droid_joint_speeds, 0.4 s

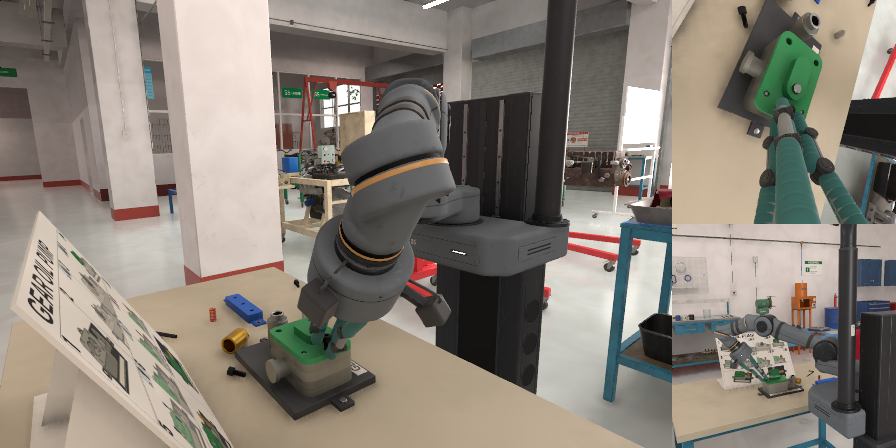R joints -17 -24 63 46 -68 130 10, 542 196 886, -16 -61 -78, -20 -75 63, 16. Torso joints 686. Base. Camera 815 610 1139, -56 -80 -19, -82 58 -3

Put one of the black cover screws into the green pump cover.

[0.00, 0.00, 0.00, 0.02, 0.02, -0.03, 0.03, 0.92, -0.001, 0.000, 0.000, 0.000]
